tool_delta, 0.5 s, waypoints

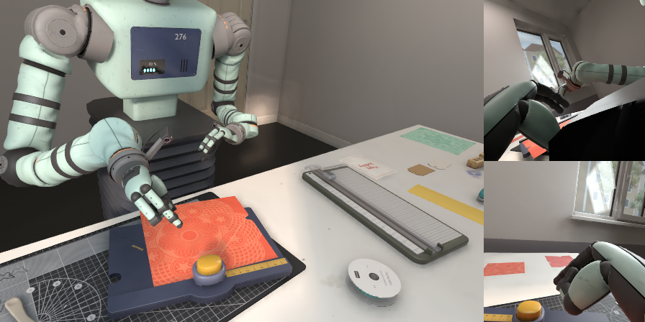R -79 290 376, 72 63 -30, -4 -39 -92, 0, tips 18 37 68, 14 40 105, 6 37 62. L -75 334 724, -56 55 -62, -4 73 68, 50, tips 13 -8 104, 18 -70 106, 4 -70 105. Camera 1143, 3 43 90, 100 -7 0

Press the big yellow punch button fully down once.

R497487565502510495500t500500500i500501500m500500500 L488489489497502512499t500500500i500500500m500501500
